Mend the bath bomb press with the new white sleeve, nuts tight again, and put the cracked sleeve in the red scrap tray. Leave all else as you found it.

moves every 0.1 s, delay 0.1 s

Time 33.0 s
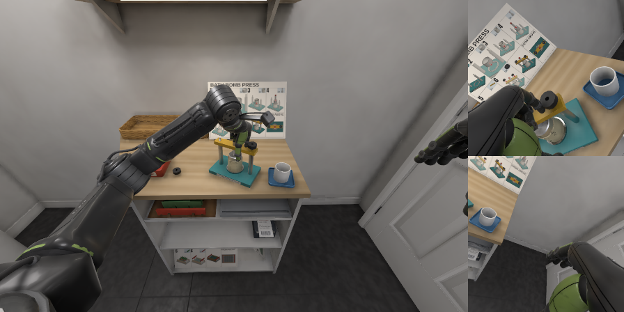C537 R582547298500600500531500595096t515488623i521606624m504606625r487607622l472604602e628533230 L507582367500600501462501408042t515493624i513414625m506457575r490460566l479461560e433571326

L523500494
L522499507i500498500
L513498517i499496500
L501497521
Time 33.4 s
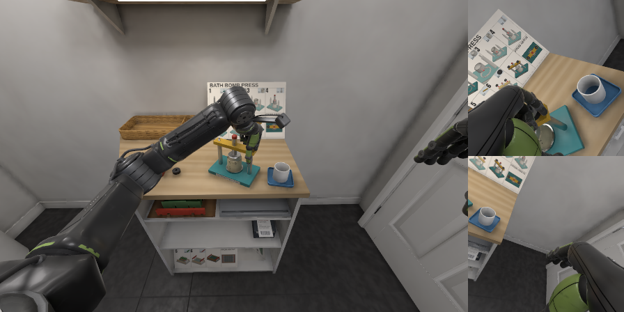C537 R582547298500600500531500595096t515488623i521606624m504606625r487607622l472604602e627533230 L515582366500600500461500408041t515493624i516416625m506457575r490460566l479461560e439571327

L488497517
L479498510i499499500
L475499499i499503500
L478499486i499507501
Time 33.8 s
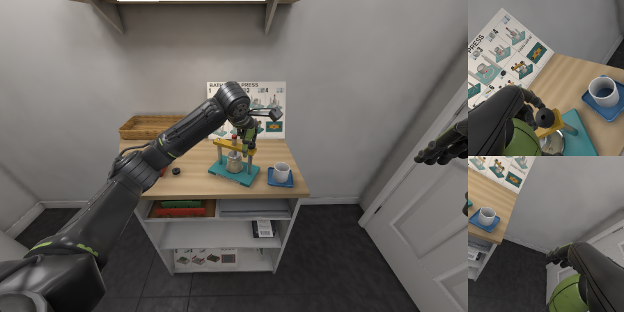C537 R582547298500600500531500595096t515488623i521606624m504606625r487607622l472604602e626533230 L511582373500600500461500408046t515493624i515407625m506457575r490460566l479461560e438570327

L489499477i501510501
L503499474i502511501
L516499480i503507500
L523500492i502501500
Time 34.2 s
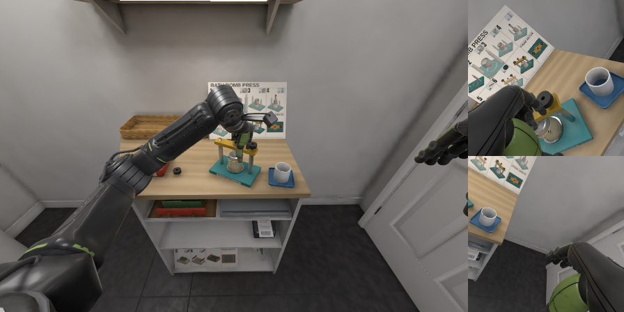C537 R582546298500600500531500595096t515488623i521606624m504606625r487607622l472604602e628533230 L509582365500600501461501408041t515493624i514417625m506457575r490460566l479461560e434572326

L520499507i500497500
L513498517i500496500
L500498520
L490500520i500498500
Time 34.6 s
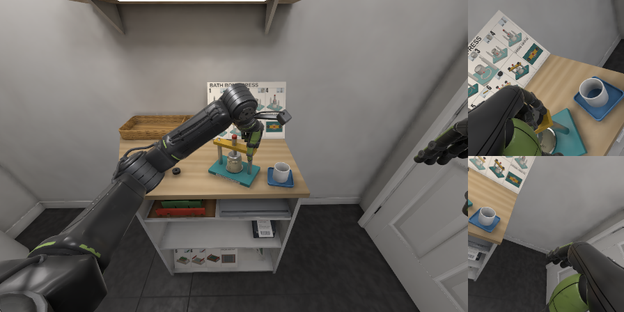C537 R582547298500600500531500595096t515488623i521606624m504606625r487607622l472604602e627533230 L516582369500600500461500408042t515493624i516415625m506457575r490460566l479461560e441570327

L491500523i499499500
L498500524i498502500e506492502
L502499515i499501500
hold
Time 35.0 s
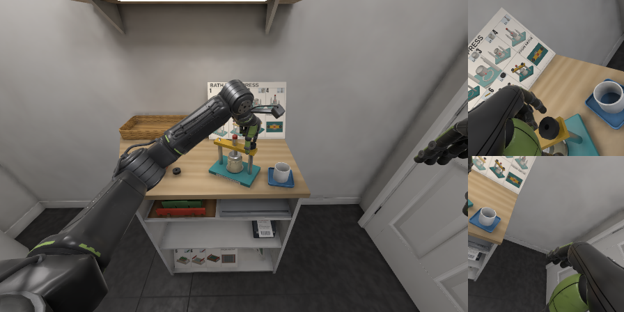C537 R582547298500600500531500595096t515488623i521606624m504606625r487607622l472604602e627533230 L515582378500600500461500408043t515493624i515413625m506457575r490460566l479461560e442568328

hold
hold
L499499500t500494500i500506500
L500499500t500488500i500513500
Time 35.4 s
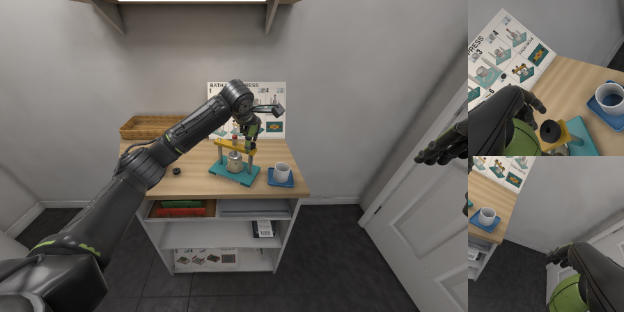C537 R582547298500600500531500595096t515488623i521606624m504606625r487607622l472604602e627533230 L515582379500600500461500408042t515493624i515413625m506457575r490460566l479461560e443568328

L501500499t500489500i500512500
Lt500490500i500512500
Lt500492500i500511500
L499498499t500491500i500505500
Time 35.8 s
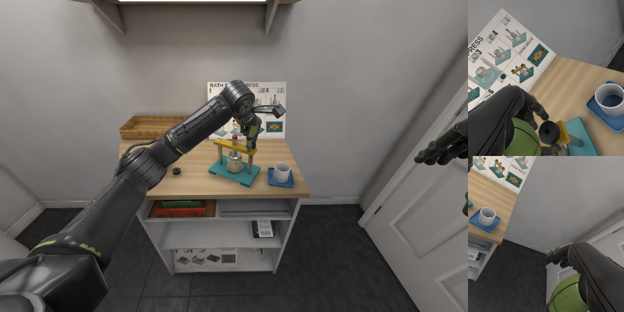C537 R582547298500600500531500595096t515488623i521606624m504606625r487607622l472604602e627533230 L515582379500600500461500408021t515480624i515429625m506457575r490460566l479461560e443568328

Lt500499500i500502500
Lt500497499i501506499m500500499r500500499l500500499
Lt501492498i502512497m500500497r500500497l501500498
Lt501488497i502514496l501500497
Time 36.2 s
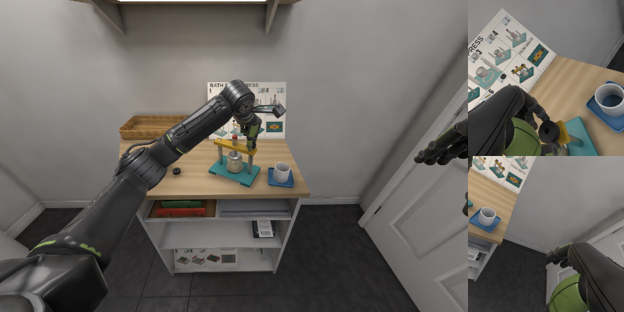C537 R582547298500600500531500595096t515488623i521606624m504606625r487607622l472604602e627533230 L515582379500600500461500408018t515478624i515433626m507457574r490460566l479461559e443568328

Lt501487497m500500497r500500497
Lt502485497i502514497m500500497r500500497l501500497
Lm500500497r500500497
Lt501490498i501510498m500500497r500500497l500500498
